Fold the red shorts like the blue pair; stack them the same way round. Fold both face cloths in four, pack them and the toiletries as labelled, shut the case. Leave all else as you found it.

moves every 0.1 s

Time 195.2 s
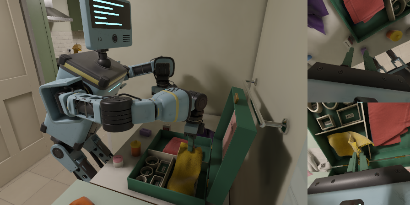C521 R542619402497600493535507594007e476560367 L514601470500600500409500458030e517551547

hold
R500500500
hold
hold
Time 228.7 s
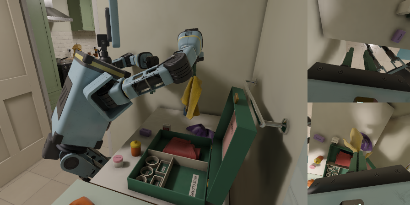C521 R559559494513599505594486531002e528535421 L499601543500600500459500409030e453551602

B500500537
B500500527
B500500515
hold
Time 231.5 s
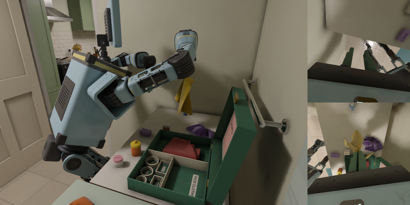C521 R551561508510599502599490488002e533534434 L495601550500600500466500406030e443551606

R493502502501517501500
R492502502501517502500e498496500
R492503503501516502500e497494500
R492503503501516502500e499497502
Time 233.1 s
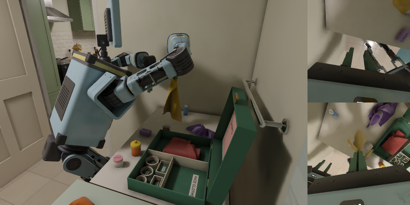C521 R535567510504600500541498409002e531530434 L495601550500600500466500406030e443551606

R489506498500517502500
R489507499500517501500
R489508499500517501500
R490508500501517502500
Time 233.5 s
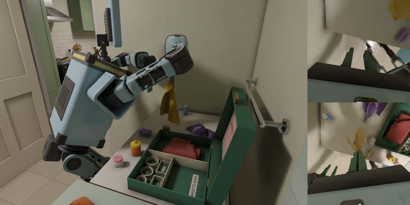C521 R531571509502600500516499401002e530529433 L495601550500600500466500406030e443551606

R491508500501517502500
R492509501500517501500
R492509501500517501500e504507502
R493511503500518501500
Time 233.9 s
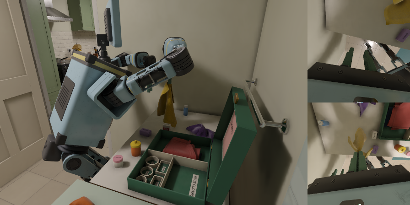C521 R527575510500600500490500400002e531530432 L495601550500600500466500406030e443551606

R495514503500518501500
R496516505500517500500
R497519506499516500500
R499523508498510501500
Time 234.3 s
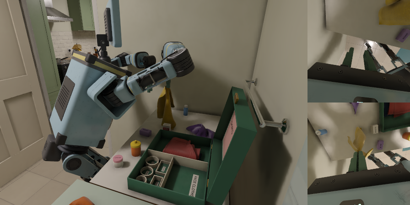C521 R525583512500600499466499406002e532532434 L495601550500600500466500406030e443551606

R502527511497503502500
R505532515496500502500
R506535519496500501500
R507536521496500501500
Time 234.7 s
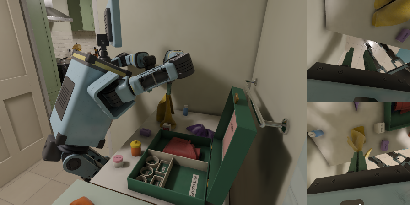C521 R527597519497600493466493406002e535536444 L495601550500600500466500406030e443551606

R507537522496500501500
R508538522495500502500e502514534
R508538522495500502500
R508538524495501502500
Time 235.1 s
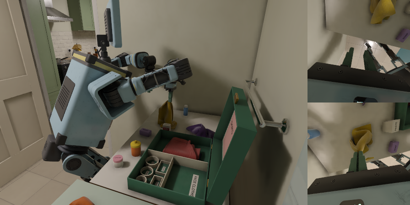C521 R531614529494599486466485407002e536543458 L495601550500600500466500406030e443551606

R509539524494500501500
R509538523494500501500
R508535523495500502500
R508532522495500502500
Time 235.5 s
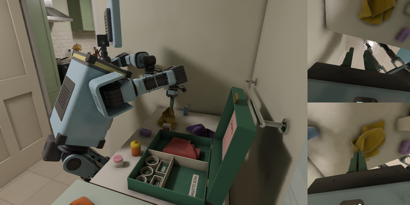C521 R534630540491597477467475409002e534555475 L495601550500600500466500406030e443551606

R508530521496500501500
R507528520496500501500
R507526519496500501500
R507524518496500501500
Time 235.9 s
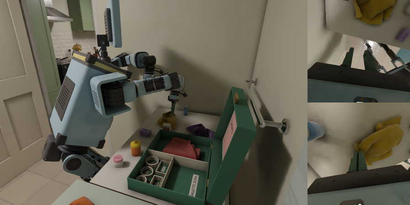C521 R537642548489595471467469411002e528566490 L495601550500600500466500406030e443551606

R506521516496500501500
R503512510
hold
hold
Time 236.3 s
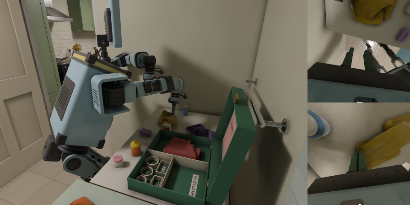C521 R538646552488594468467466412002e521574498 L495601550500600500466500406030e443551606

R501500499
hold
R500500500500500500510
R500502500500500500507
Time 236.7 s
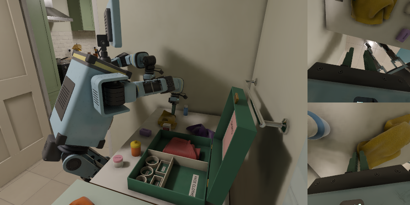C521 R538646552488594468467466412013e521574498 L495601550500600500466500406030e443551606

R500504500500500500510
R500504500
R501501501500500500504
R502492503502500499500
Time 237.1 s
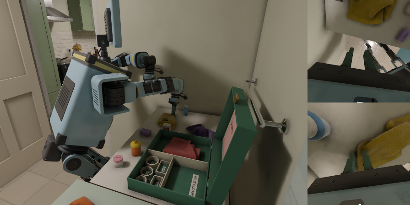C521 R538647552488594469467466412021e521575499 L495601550500600500466500406030e443551606

R503483504504500498503
R505473503505500498500
R507468502506500498500
R510465496508500497500
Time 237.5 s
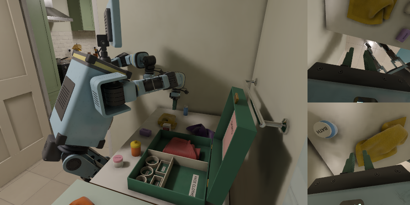C521 R541635553492597477466475409024e525566494 L495601550500600500466500406030e443551606

R512464488510500497503
R516463480511500497500 L502502500
R519463475510500496500e518469452 L505505500
R520466473510500496500 L508510502
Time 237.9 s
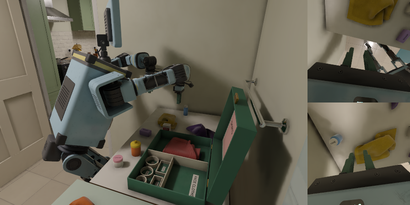C521 R549619544498600493466492406027e533553476 L497602550500600500466500406030e443552606

R519470475510500497500 L511514504
R516477477506500499500 L515518505
R514481480 L518520505
R513484483500500500500 L520524506
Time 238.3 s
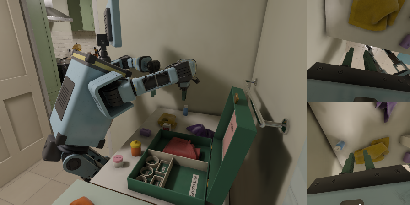C521 R556609534500600500466500406027e537547460 L503610552500600500466500406030e446556604

R512486484 L522526506
R511488484 L523527507
R510492486 L522526507
R506496492 L514516504
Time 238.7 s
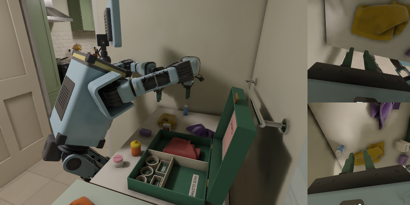C521 R561605528500600500466500406027e537545454 L513622555499600500466500406030e450563600

hold
L500500500
hold
L501502500
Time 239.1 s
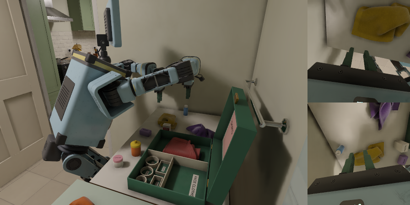C521 R561604528500600500466500406027e537545454 L513622555500600500466500406030e450564600

L506511502500501500500
L512521504500502500500
L514525505500502500500
L513523505500502500500
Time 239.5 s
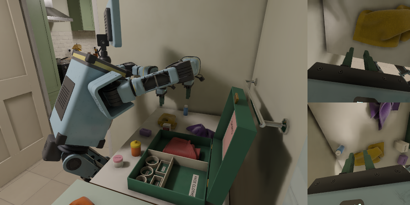C521 R561604528500600500465500406027e537545454 L518631557500600500463500407030e452568598

L511522504
L510521504500501500500
L508520503500502500500
L507519502500502499500
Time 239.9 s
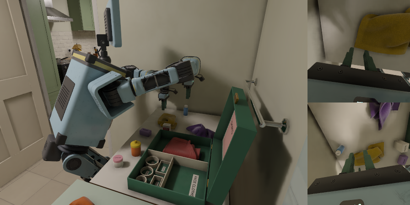C521 R561604528500600500466500406027e537545454 L522640558499600500461499408030e455573594

L505518502500502499500
L503516501
L501515500
L500514500
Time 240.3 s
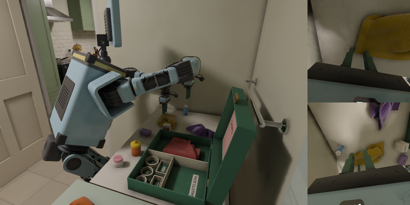C521 R561604528500600500466500406027e537545454 L523647558500600500460500409030e455578593

L500512500
L500511500
L500506500
L500502500501501500497
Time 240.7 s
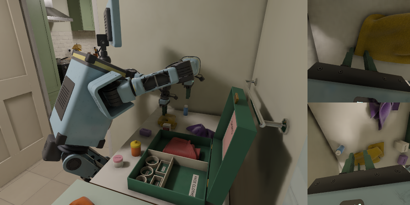C521 R560604528500600500466500406027e537545454 L523650558500600500460500409030e455580592

L500502500501500500496
L500502500500500500509
hold
hold
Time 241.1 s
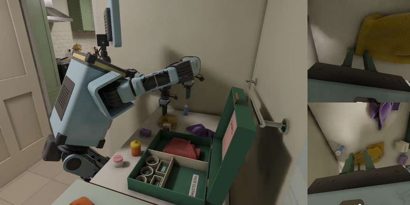C521 R561604528500600500465500406027e537545454 L523650558500600500459500409028e455580592

L499502501500500500490
hold
hold
hold
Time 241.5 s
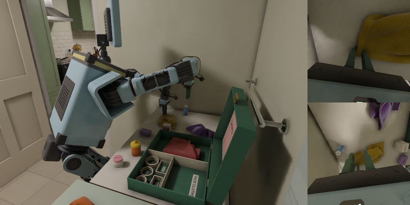C521 R561604528500600500465500406027e537545454 L523650558500600500459500409019e455580592

L500502500501500501491
hold
L500502501500500500500
hold
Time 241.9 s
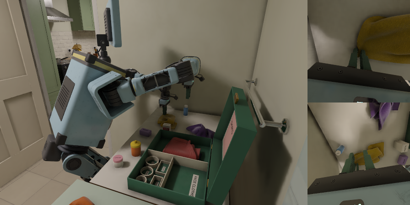C521 R561604528500600500466500406027e537545454 L523650558500600500459500409009e455580592

hold
L500502501500500500495
L500502501500500500495
hold
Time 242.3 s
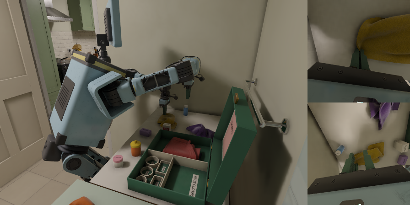C521 R561604528500600500465500406027e537545454 L523650558500600499459500409003e455580592

hold
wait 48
R506501493 L499490500501499500500
R511502486 L499479498501498500500
R512503483 L500472495500498500500
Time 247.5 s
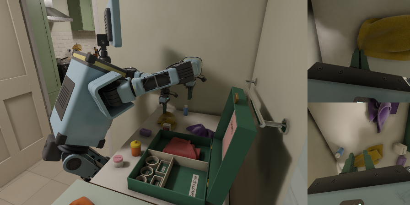C521 R564605524500600500465500406027e538546451 L523644558500600500461500408003e455577593

R511503483 L500471494500498500500
R512502483 L500469493500497500500
R512502483 L500468491500496501500
R512502484 L500467488500496501500
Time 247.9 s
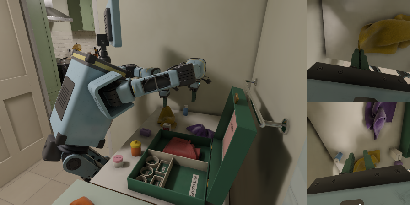C521 R569606517500600500466500406027e538547446 L523630554500600500465500406003e456570592

R512502484e499498489 L500467486500496500500
R512502483e499498489 L500466484500497500500
R512501483e500502489 L500466483499497500500
R512502483 L500465482500496500500e504478489
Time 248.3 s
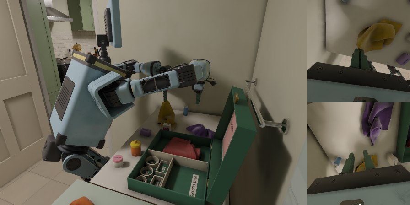C521 R574607509500600500466500406027e538547441 L523616547500600500470500405003e458563589

R511502485 L500465482500496500500
R506501491 L500465481500496500500
R502501497 L500466481500496500500
L500465480500496500500
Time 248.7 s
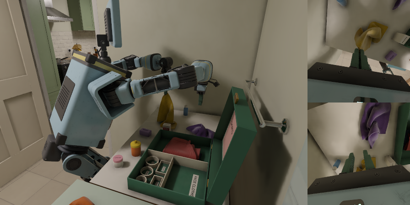C521 R577607506500600500466500406027e538548438 L523600539500600500476500403003e460553583

L499464479500496501500
L499463477500496500500
L499464477500496500500
L499474483
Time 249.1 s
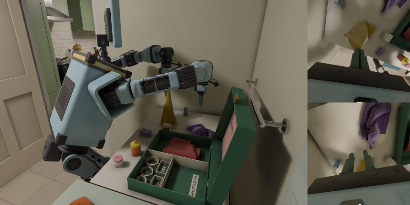C521 R577607506500600500465500406027e538548438 L523584529500600500481500402003e461545574

L500490493
hold
hold
L500500500
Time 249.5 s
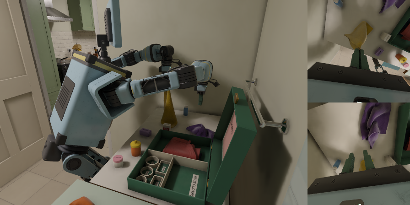C521 R577607506500600500465500406027e538548438 L523583528500600500482500402003e461543572

hold
hold
hold
hold
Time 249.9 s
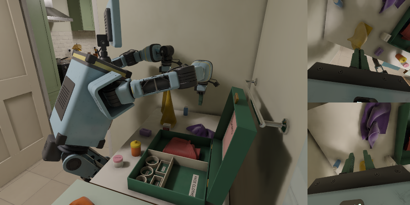C521 R577607506500600500465500406027e538548438 L523583528500600500482500402003e461543572

hold
hold
hold
hold
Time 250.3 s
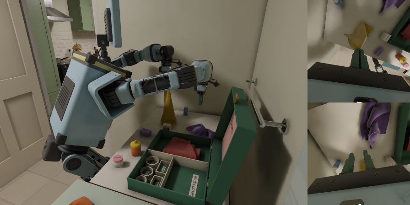C521 R577607506500600500465500406027e538548438 L523583528500600500482500402003e461543572

hold
hold
hold
hold
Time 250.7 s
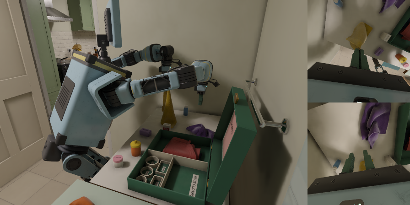C521 R577607506500600500465500406027e538548438 L523583528500600500482500402003e461543572

hold
hold
hold
hold
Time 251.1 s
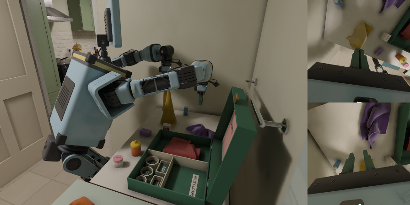C521 R577607506500600500465500406027e538548438 L523583528500600500482500402003e461543572

hold
hold
hold
hold
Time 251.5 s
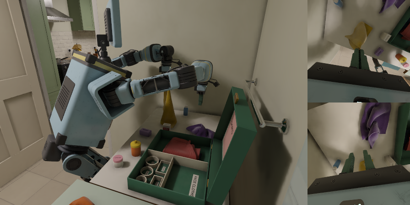C521 R577607506500600500465500406027e538548438 L523583528500600500482500402003e461543572

hold
hold
hold
hold
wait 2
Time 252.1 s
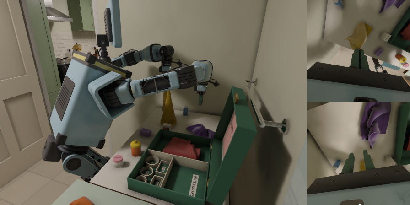C521 R577607506500600500465500406027e538548438 L523583528500600500482500402003e461543572

hold
hold
hold
hold
hold
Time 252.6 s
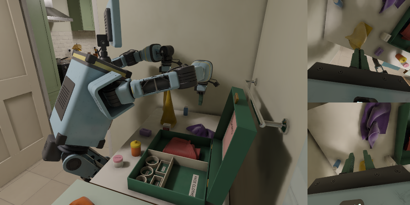C521 R577607506500600500465500406027e538548438 L523583528500600500482500402003e461543572

L491510506498501497500
L481519511497502495500
L477523515497502495500
L478522513497502495500
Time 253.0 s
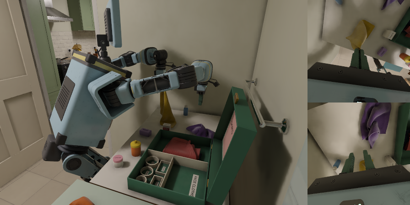C521 R577607506500600500466500406027e538548438 L515591533506600497479498402003e457547585

L480523511497502495500
L481522511497503495500
L482522512497503495500
L482522512498502496500
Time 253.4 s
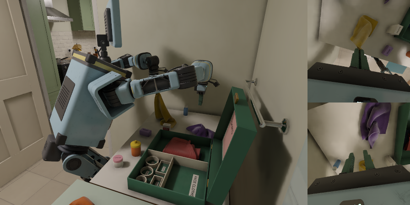C521 R577607506500600500465500406027e538548438 L507601538514599492475496403003e450553599

L483522511498502497500
L484521510498502497500
L484521510498502496500
L485521510499502496500
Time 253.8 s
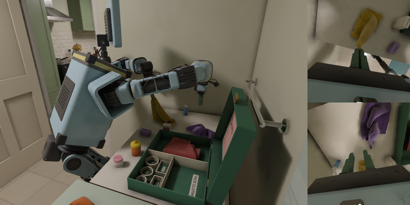C521 R577607506500600500465500406027e538548438 L499610542520597489471495404003e442560608

L485521510499503497500e484511515
L487519509498503497500e483510515
L492512505
R500500501 L500500500500500500500
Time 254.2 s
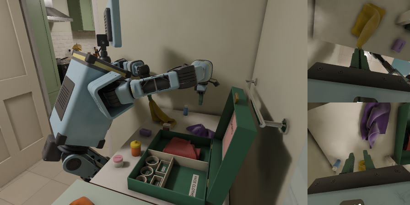C521 R577607506500600500465500406027e538548438 L496615544522597488469495405003e437563613

hold
L500500500
hold
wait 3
R489502511500500501500 L502501499501500502500
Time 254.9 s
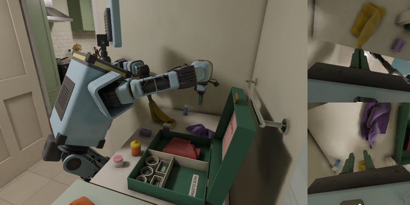C521 R577607506500600500465500406027e538548438 L496615544522597488469495405003e437563613

R477503522 L503502497502500504500
R473504526501500502500 L503502497503501505500
R473503525 L503501497503501505500
R473504525501500502500 L504502497503500504500
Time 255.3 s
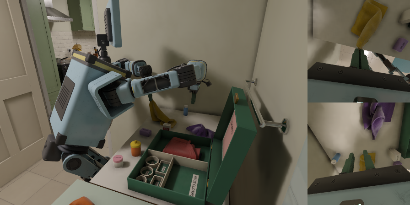C521 R566608516498600501465500406027e539548443 L497616543515598491469496405003e442562609

R473504526501500502500 L503502497503500504500
R473504526501500502500 L503502497502500505500
R473503525500500502500e498497519 L503502497502500504500
R473503525500500502500e497496519 L502501498502500502500
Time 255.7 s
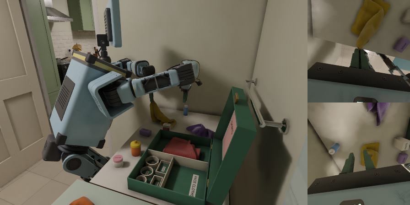C521 R554610527495600502465500406027e538547451 L499617542509600495469498405003e446561605

R474503525501500502500e497497519
R473504525e497499520 L500500500
R475504524501500502500
R485502515
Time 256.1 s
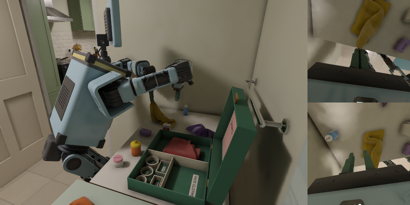C521 R542612538492600503465500406027e537547460 L499617541508600496469499405003e446561604

hold
hold
hold
R510499493500493499500 L499510487501500503500
